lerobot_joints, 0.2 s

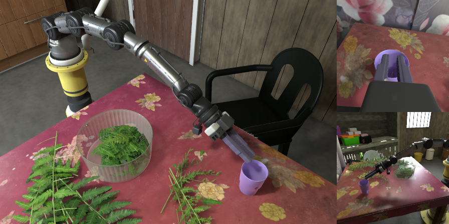R joints -4 68 8 39 5 2 -5, 842 66 141, 88 7 -47, 8 -100 0, 13. Camera 999 -436 768, -49 53 -69, 73 69 0
{"j1.pos": -4.4, "j2.pos": 68.5, "j3.pos": 8.3, "j4.pos": 38.9, "j5.pos": 5.2, "j6.pos": 2.1, "j7.pos": -5.1, "grip.pos": 16}

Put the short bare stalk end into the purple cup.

{"j1.pos": -4.4, "j2.pos": 58.7, "j3.pos": 13.0, "j4.pos": 48.9, "j5.pos": -4.1, "j6.pos": -2.7, "j7.pos": 4.1, "grip.pos": 16}
